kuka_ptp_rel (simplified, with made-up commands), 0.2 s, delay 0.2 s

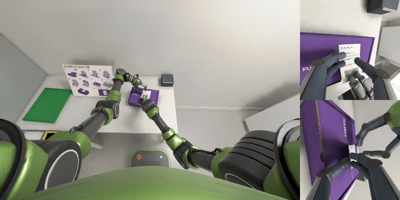R joints -35 4 93 -6 -74 35, 574 43 117, 87 10 -48, 49 -9 87, 0, tips 0 -6 144, 12 7 145, -12 7 146. L joints 0 38 43 67 -96 76, 648 57 131, -6 -47 -88, -17 -86 48, 20, tips 0 19 146, 12 -18 146, -12 -18 146. Torso joints 737. Base. Head 0 60. Camera 101 0 906, 50 0 -87, 0 -100 0

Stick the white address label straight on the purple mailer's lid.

R: PTP_REL {A1 0.00, A2 -0.05, A3 0.08, A4 0.00, A5 -0.01, A6 0.00}
L: PTP_REL {A1 -0.27, A2 2.54, A3 -7.26, A4 0.06, A5 2.08, A6 -4.27}
L: GRIP(19.1)
